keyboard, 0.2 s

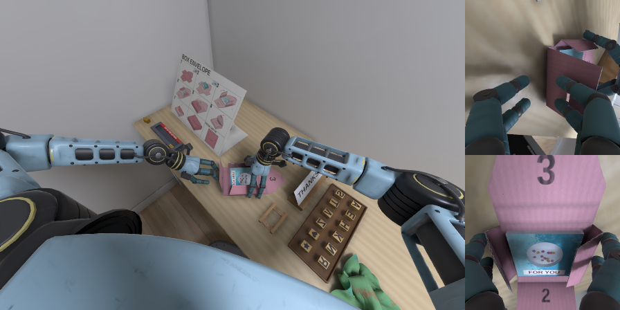R 77 565 286, -21 98 -1, 4 0 -100, 112, tips 19 -77 124, 19 81 123, -19 78 124, -19 -79 124. L -83 542 279, 67 75 2, 75 -67 3, 34, tips 19 26 131, 19 -25 131, -19 -25 131, -19 26 131. Base. Camera 586, 0 82 57, 100 0 0

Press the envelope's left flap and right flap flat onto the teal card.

R> r1 s1 thumb 0 4 2 index 0 -3 1 middle 0 -5 1 ring 0 5 2
